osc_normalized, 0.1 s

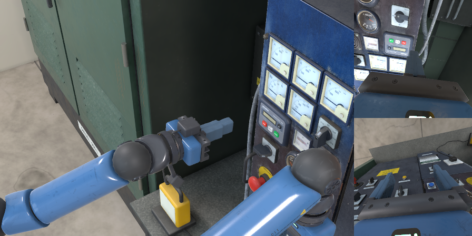R 682 -216 1144, 0 0 -100, 0 100 0, 94. L 710 61 1241, 100 0 -8, 0 100 0, 0. Camera 241 -567 1947, 37 66 -66, 86 -51 -3

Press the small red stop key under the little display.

[0.000, 0.000, 0.000, 0.000, 0.000, 0.000, -1.00, 0.007, -0.021, 0.010, 0.000, -0.066, 0.003, 1.00]
